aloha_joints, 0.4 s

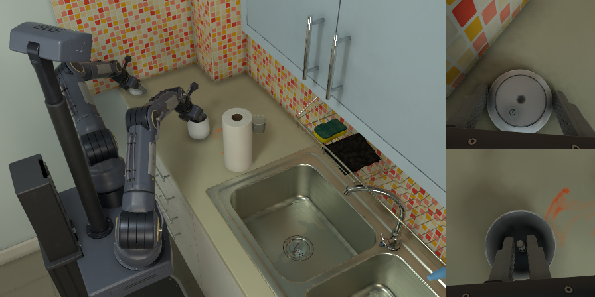R joints -66 82 -24 50 -3 38 32, 489 354 90, 47 27 -84, 50 -87 0, 14. L joints 89 51 41 64 -27 28 -30, 369 783 18, 50 29 -82, 50 -86 0, 77. Torso joints 575. Base. Camera -64 -1082 1339, 31 66 -68, 89 -45 -4
[1.550, 0.893, 0.723, 1.112, -0.464, 0.483, -0.531, 0.70, -1.146, 1.428, -0.426, 0.871, -0.056, 0.663, 0.553, 0.13, 0.575, 0.000, 0.000, 0.000]

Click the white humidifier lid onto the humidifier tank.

[1.552, 0.784, 0.725, 1.210, -0.447, 0.495, -0.495, 0.65, -1.163, 1.329, -0.429, 0.950, -0.061, 0.684, 0.538, 0.13, 0.576, 0.000, 0.000, 0.000]
